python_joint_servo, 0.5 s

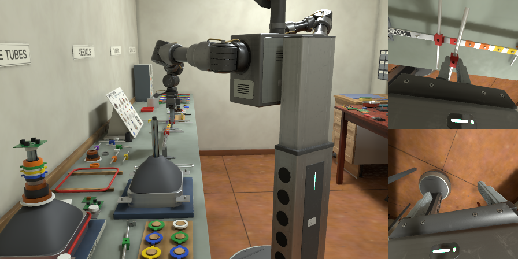R joints 136 53 -128 132 -74 20 156, 398 -358 313, 0 0 -100, 11 -99 0, 110. L joints 94 11 -114 63 -71 14 17, 630 172 142, -1 0 -100, 81 -58 -1, 17. Torso joints 753. Base. Camera -982 1067 516, 82 -53 -23, -54 -84 -2
right.servo_j([2.375, 0.919, -2.226, 2.296, -1.287, 0.353, 2.727])
right.gripper.move(0.110)
left.servo_j([1.642, 0.199, -1.990, 1.103, -1.241, 0.246, 0.305])
left.gripper.move(0.017)
torso.move(0.753)
base.move(0.000, 0.000, 0.000)

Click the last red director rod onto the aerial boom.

right.servo_j([2.375, 0.917, -2.225, 2.297, -1.287, 0.353, 2.730])
left.servo_j([1.583, 0.209, -2.018, 0.998, -1.197, 0.244, 0.270])
left.gripper.move(0.000)
